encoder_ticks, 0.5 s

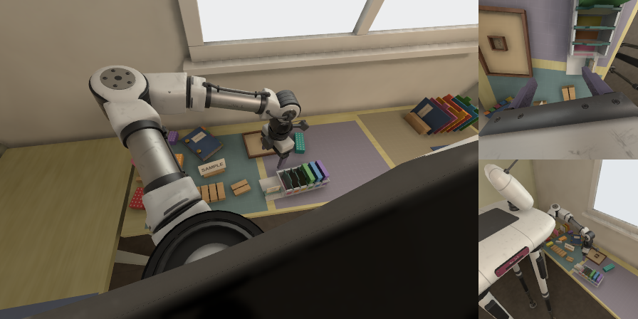R joints -19 105 98 124 -98 -75 -21, 539 -267 124, -1 0 -100, -99 -15 1, 88. Torso joints 634. Base. Head -20 56. Camera 236 -24 648, 52 -19 -83, -35 -94 0
1829,3238,3168,3458,933,1198,1810,88,634,0,0,2048,1817,2688

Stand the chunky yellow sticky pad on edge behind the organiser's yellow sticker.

1642,3249,3172,3437,915,1200,1843,88,634,0,0,2048,1817,2688
